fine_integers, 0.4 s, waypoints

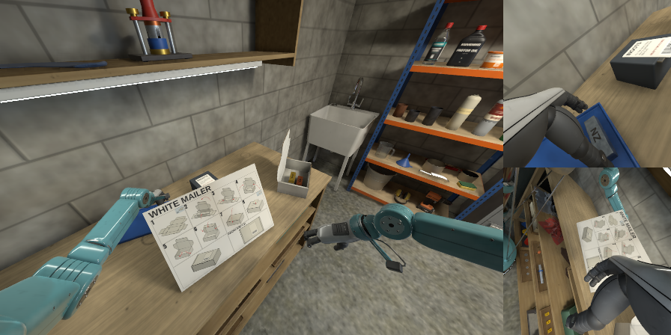R 429 -151 152, 21 0 -98, -1 100 0, 67, tips 16 6 124, 21 87 125, 4 88 125. L 537 512 52, 11 -15 -98, -79 -61 0, 96, tips 15 12 123, 21 -102 125, 4 -106 126. Base. Head 11 37. Camera 114 17 674, 78 16 -61, 20 -98 0
42933,-15094,15232,-182,29303,-47,6662,1553,575,12417,2120,8721,12533,398,8754,12522,53666,51195,5204,27362,-13400,2570,9600,1535,1170,12317,2142,-10237,12537,420,-10630,12560,0,0,0,2007,6502

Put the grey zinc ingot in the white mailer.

42950,-15115,15224,-182,29303,-47,6659,1561,535,12416,2116,8742,12532,404,8725,12513,53803,51302,2649,27358,-13405,2574,7163,1523,-314,12468,2131,-8798,12573,425,-8933,12561,13,-9,-1,1996,6524
